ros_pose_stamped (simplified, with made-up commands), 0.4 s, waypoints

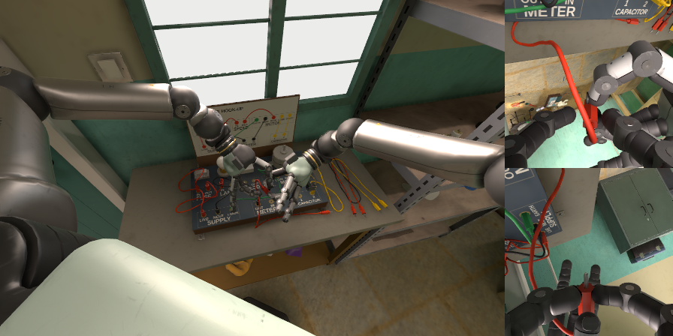R 435 110 188, -68 57 -46, -73 -61 32, 8, tips 0 -16 129, 23 96 135, 0 10 131, -23 98 133. L 438 124 205, -11 -71 -70, 63 -59 50, 22, tips 0 21 145, 23 -102 129, 0 -19 146, -23 -102 129. Base. Head 22 50. Camera 127 31 684, 59 24 -77, 38 -93 0
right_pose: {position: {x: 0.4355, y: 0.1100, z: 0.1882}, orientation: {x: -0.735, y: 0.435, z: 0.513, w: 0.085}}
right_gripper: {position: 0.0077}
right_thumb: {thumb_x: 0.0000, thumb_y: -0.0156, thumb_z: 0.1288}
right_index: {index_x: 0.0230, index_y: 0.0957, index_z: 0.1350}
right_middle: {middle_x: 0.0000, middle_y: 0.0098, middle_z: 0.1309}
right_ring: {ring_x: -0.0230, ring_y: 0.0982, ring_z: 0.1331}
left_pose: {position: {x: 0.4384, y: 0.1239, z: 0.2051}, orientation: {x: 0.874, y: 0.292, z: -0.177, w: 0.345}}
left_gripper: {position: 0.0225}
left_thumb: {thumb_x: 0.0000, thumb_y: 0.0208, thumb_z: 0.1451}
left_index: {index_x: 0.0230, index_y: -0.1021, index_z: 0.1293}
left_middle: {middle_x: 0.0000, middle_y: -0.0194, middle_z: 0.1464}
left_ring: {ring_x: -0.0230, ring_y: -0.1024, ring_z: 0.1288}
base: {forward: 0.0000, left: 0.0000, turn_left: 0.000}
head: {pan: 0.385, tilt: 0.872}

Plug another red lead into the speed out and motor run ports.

right_pose: {position: {x: 0.4356, y: 0.1100, z: 0.1881}, orientation: {x: -0.735, y: 0.435, z: 0.513, w: 0.085}}
right_gripper: {position: 0.0000}
right_thumb: {thumb_x: 0.0000, thumb_y: -0.0125, thumb_z: 0.1271}
right_index: {index_x: 0.0230, index_y: 0.0951, index_z: 0.1350}
right_middle: {middle_x: 0.0000, middle_y: 0.0047, middle_z: 0.1281}
right_ring: {ring_x: -0.0230, ring_y: 0.0984, ring_z: 0.1331}
left_pose: {position: {x: 0.4385, y: 0.1242, z: 0.2054}, orientation: {x: 0.874, y: 0.293, z: -0.176, w: 0.345}}
left_gripper: {position: 0.0107}
left_thumb: {thumb_x: 0.0000, thumb_y: 0.0143, thumb_z: 0.1451}
left_index: {index_x: 0.0230, index_y: -0.1024, index_z: 0.1291}
left_middle: {middle_x: 0.0000, middle_y: -0.0132, middle_z: 0.1464}
left_ring: {ring_x: -0.0230, ring_y: -0.1024, ring_z: 0.1290}
base: {forward: -0.0001, left: 0.0000, turn_left: 0.000}
